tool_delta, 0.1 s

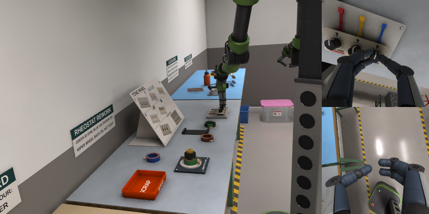R 793 343 1894, 12 87 49, 94 7 -34, 13, tips 0 -16 130, 12 14 131, -12 14 130. L 339 524 1772, 0 100 -5, 9 5 99, 10, tips 0 14 145, 12 -13 145, -12 -12 146. Base. Camera 572, -2 28 96, 100 9 0

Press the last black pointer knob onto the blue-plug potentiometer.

R500500500500500500500t500500500i500500500m500500500 L500497516500500500490t500487495i500513494m500512495 B500500500
